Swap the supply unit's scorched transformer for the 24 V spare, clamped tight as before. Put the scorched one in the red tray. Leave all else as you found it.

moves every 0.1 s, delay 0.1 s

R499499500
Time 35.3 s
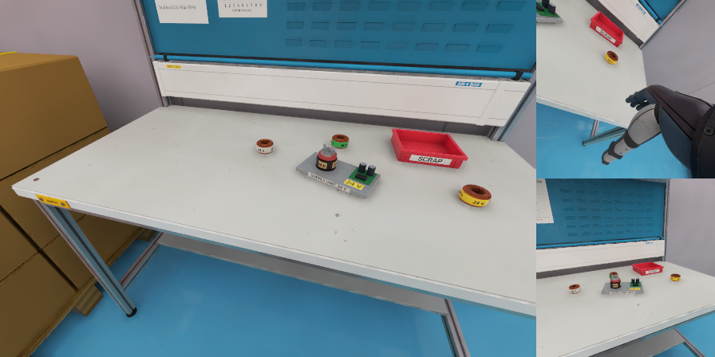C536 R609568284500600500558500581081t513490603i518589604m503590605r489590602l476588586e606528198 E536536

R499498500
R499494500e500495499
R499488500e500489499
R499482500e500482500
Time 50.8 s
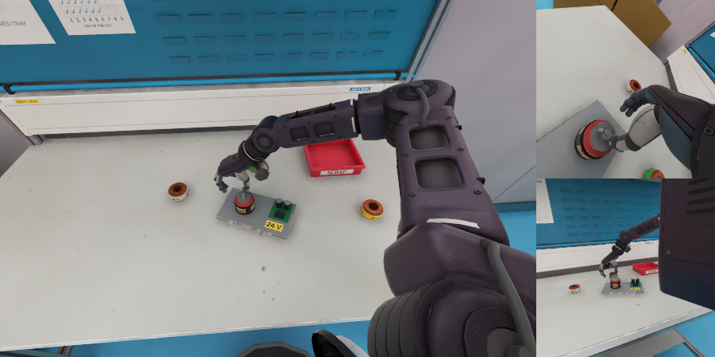C548 R476621350501600500401501512043t512508604i520564606m505564606r491533555l482533550e555551328 E472548

R492500494t499512499e496497501
R493500492t500513499
R494499491t502514499
R496499490t504513499
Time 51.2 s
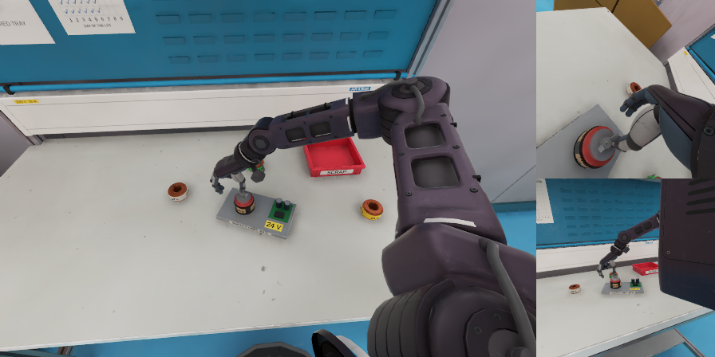C548 R474621348500600500401500511040t507511604i520564606m505564606r491533555l482533550e554550328 E472548

R498499490t506512499
R500499490t507509499
R501499490t507508500
R503500491t508505500
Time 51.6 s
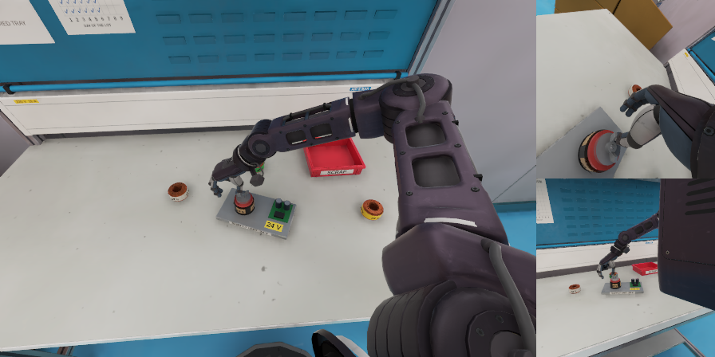C548 R474621345500600500401500511032t508519604i520564606m505564606r491533555l482533550e555549328 E472548

R504500492t508503500
R506500493t507500500
R507499495t505497501
R508499497t504494501
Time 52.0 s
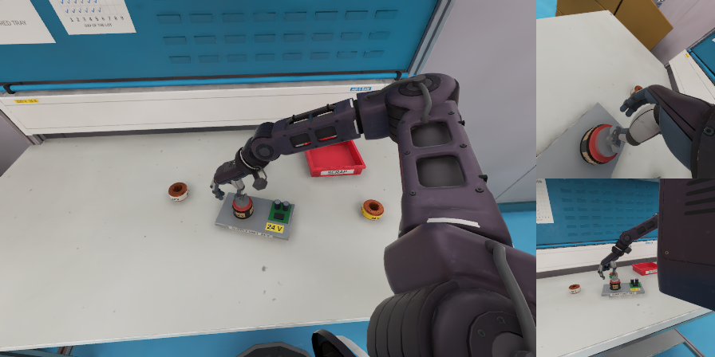C548 R476621343500600500401500511026t514525603i520564606m505564606r491533555l482533550e558549327 E472548

R509499499t503492501
R509500501t501489501
R508500502t499487502
R507501504t498484502
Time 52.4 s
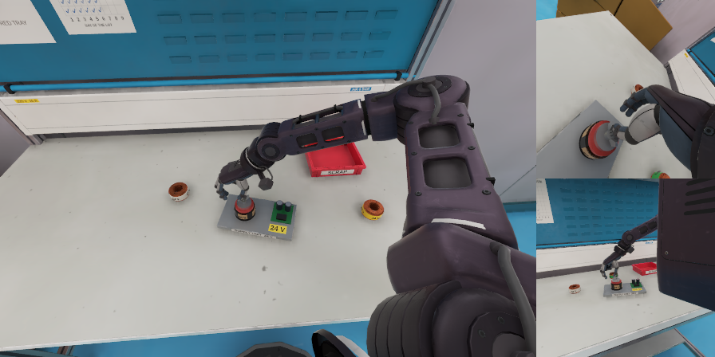C548 R479621344500600500401500511026t518525603i520564606m505564606r491533555l482533550e561549326 E472548

R506501505t496484502
R505501506t495485501
R503501507t493486501
R501501508t493487500
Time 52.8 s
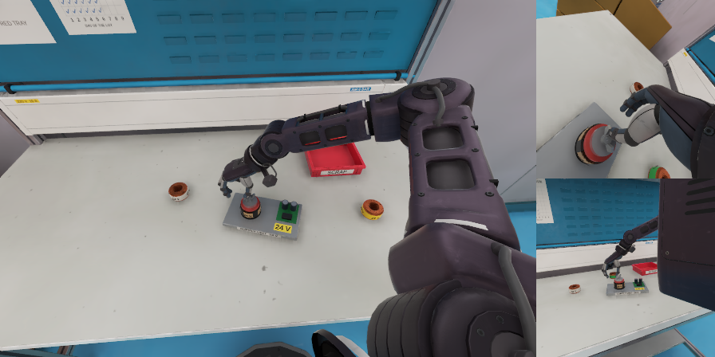C548 R480620346500600500401500511035t518517604i520564606m505564606r491533555l482533550e561550326 E472548

R499501508t492489500
R497501506t493493500
R496501505t495497500
R494500504t500506500
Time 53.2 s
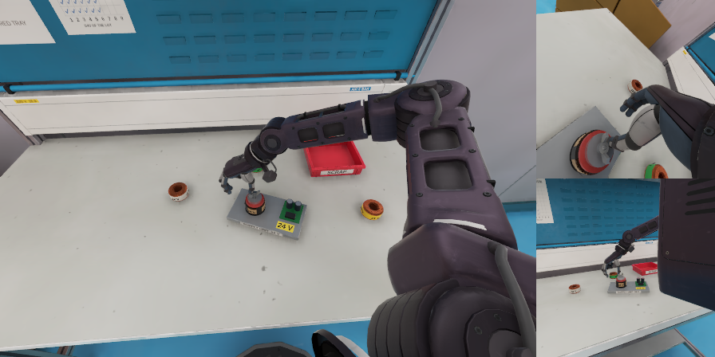C548 R480621349500600500401500511046t510505605i520564606m505564606r491533555l482533550e559551326 E472548

R493499503t503509500
R492499501501499500500
R492499500t502505500e493496502
R492499498
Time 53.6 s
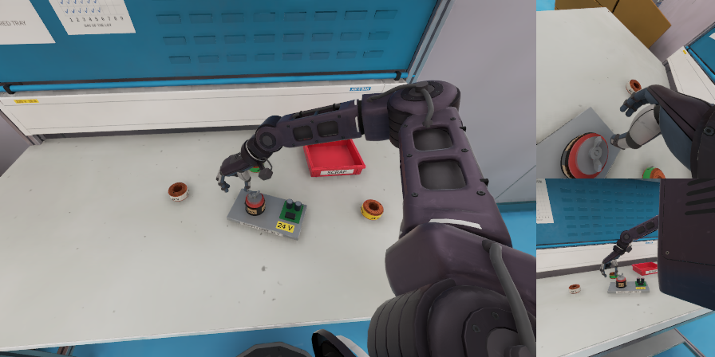C548 R477621350500600500401500510038t512513605i520564606m505564606r491533555l482533550e557551327 E472548

R492499497
R493499494
R495499494
R497499495
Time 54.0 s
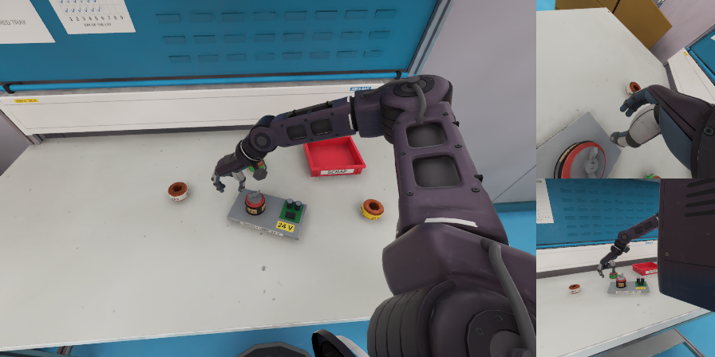C548 R475621349500600500401500510036t512515605i520564606m505564606r491533555l482533550e555549328 E472548

hold
hold
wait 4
R506500498
R512500496
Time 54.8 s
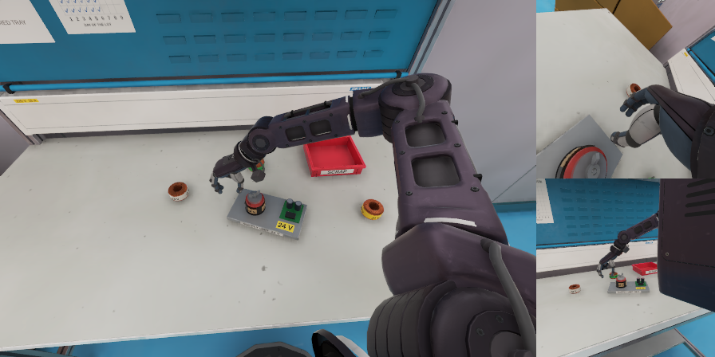C548 R474620348500600500400500510036t512515605i520564606m505564606r491533555l482533550e555549328 E472548

R515500496
R514500496
R509500495
R502500494
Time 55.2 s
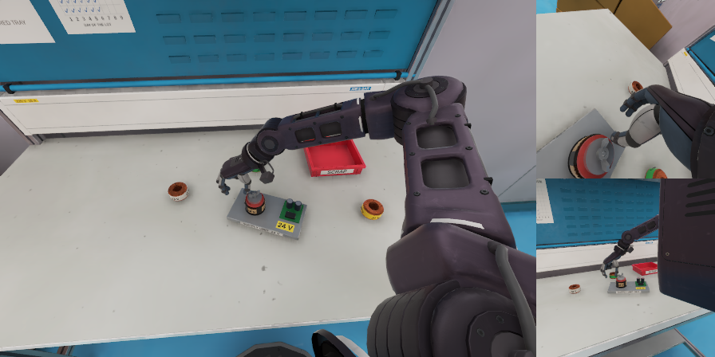C548 R480621347500600500400500510036t512515605i520564606m505564606r491533555l482533550e560550326 E472548

R499500493
R499500493
R501500493t502500500
R501500492
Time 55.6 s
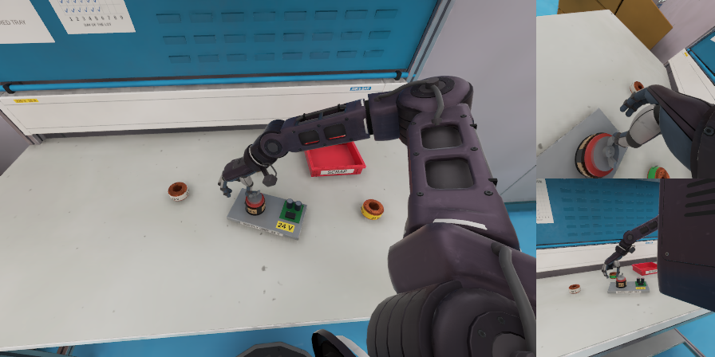C548 R480621345500600500400500510035t510516605i520564606m505564606r491533555l482533550e561549326 E472548

R502500492t504499500
R503500493t505498500
hold
Rt504496500
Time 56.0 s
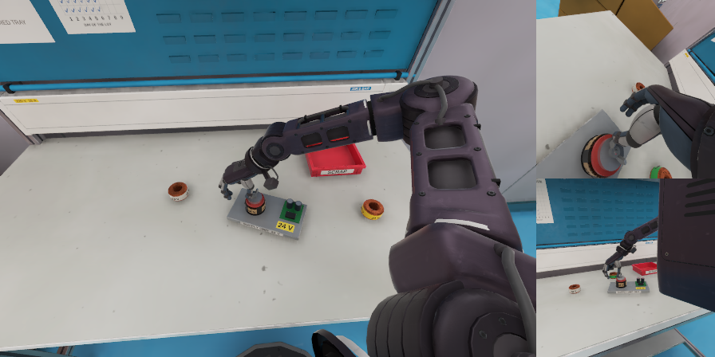C548 R481621343500600500400500510034t512517604i520564606m505564606r491533555l482533550e562549325 E472548

Rt503496500
hold
Rt502496500
hold
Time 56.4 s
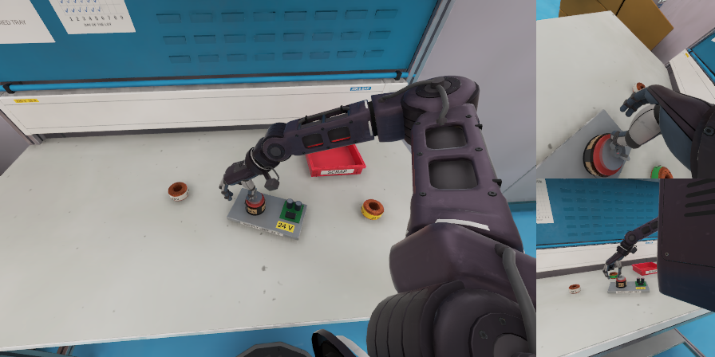C548 R481621343500600500400500510035t514516604i520564606m505564606r491533555l482533550e562549325 E472548

hold
Rt501496501
hold
R501499498t500496501
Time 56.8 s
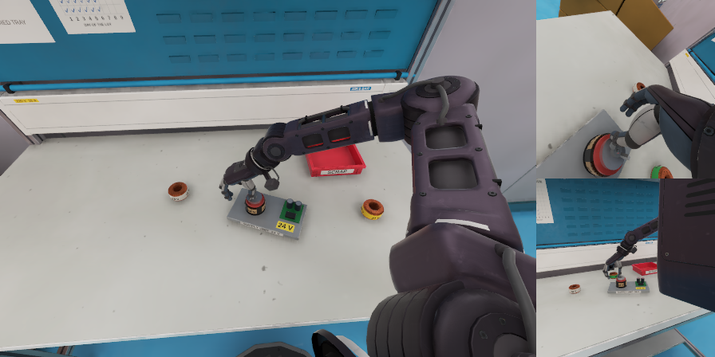C548 R481621343500600500400500510036t514515604i520564606m505564606r491533555l482533550e562549325 E472548

R503499497
R504499496t500497500
R506499496
R506500497t500498500
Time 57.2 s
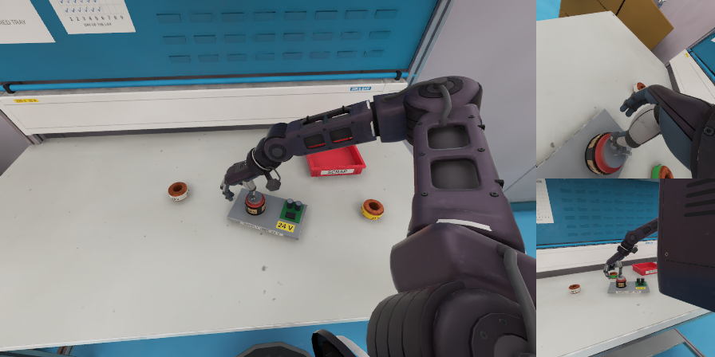C548 R482621342500600500400500510036t514515605i520564606m505564606r491533555l482533550e564549325 E472548

R506500498t499497500
R506500499
R506500500
R506499501
